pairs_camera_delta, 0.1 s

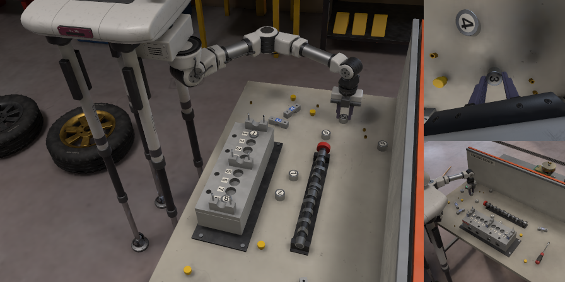R 522 -100 1716, 10 73 68, 94 16 -31, 33. Base. Camera 1997, -11 -73 -68

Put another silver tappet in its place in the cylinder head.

position x=-1 y=-3 z=-4 grip=-11 | base forward=+0 left=+0 turn_left=+0.0
